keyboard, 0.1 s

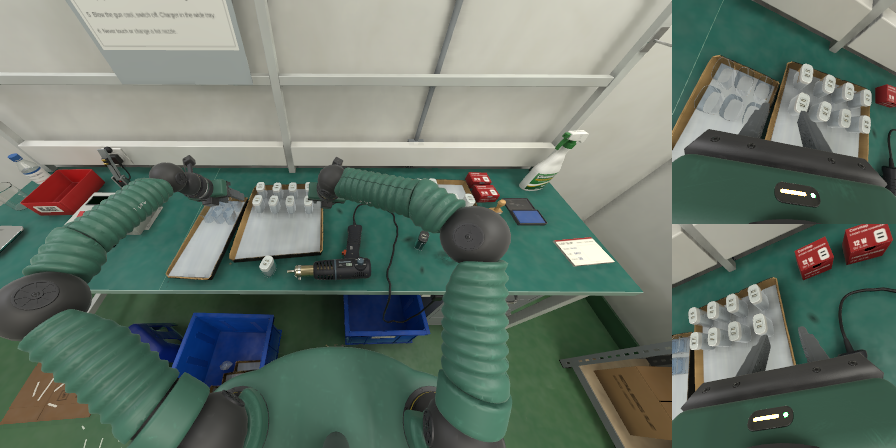R -41 573 549, -13 83 54, 99 15 1, 50. L -364 573 559, 14 82 55, 98 -18 3, 50. Base. Head 0 52. Camera 1451, 0 79 61, 100 0 0

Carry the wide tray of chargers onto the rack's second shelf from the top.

R> a1 w2 L> a1 f1 e1
